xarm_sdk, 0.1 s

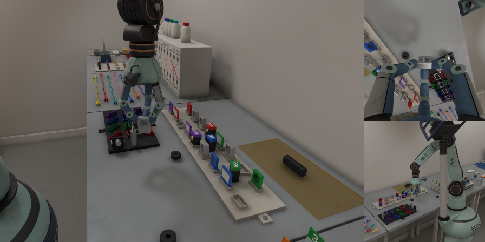R 299 159 136, -1 -4 -100, -53 85 -2, 19, tips 0 -24 146, 20 13 146, -4 2 145. Base. Camera 185 -399 393, 32 84 -43, 94 -35 3
arm.set_servo_cartesian([299.1, 158.8, 135.5, -178.6, -1.6, -147.8])
arm.set_gripper_position(113)
arm.move_thumb(0.0, -23.6, 146.1)
arm.move_index(20.3, 12.9, 146.0)
arm.move_middle(-3.9, 2.4, 145.1)
base.move(0.0, 0.0, 0.0)

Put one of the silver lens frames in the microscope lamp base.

arm.set_servo_cartesian([270.3, 204.3, 135.5, -179.3, -1.7, -136.8])
arm.set_gripper_position(27)
arm.move_thumb(0.0, -17.8, 144.1)
arm.move_index(13.7, 7.8, 143.2)
arm.move_middle(0.0, -0.6, 142.9)
